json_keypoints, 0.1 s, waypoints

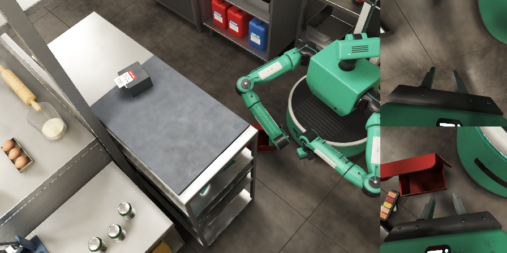R 437 -52 225, -29 -38 -88, -80 61 0, 45. L 434 185 310, 8 25 -97, -92 39 2, 43. Base. Camera 1241 621 2161, -20 -49 -85, -81 57 -14
{"right": {"points": [471.3, -6.4, 330.6, 462.3, -71.1, 224.8, 410.8, -31.9, 225.1]}, "left": {"points": [423.6, 155.1, 425.7, 404.7, 197.1, 310.5, 462.7, 172.3, 309.3]}, "base": [0.0, 0.0, 0.000]}

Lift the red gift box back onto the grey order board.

{"right": {"points": [452.8, -24.9, 284.8, 442.6, -88.5, 179.0, 393.4, -51.2, 179.3]}, "left": {"points": [423.6, 154.5, 426.4, 404.6, 196.9, 311.3, 462.5, 171.7, 309.8]}, "base": [0.0, 0.4, -0.001]}
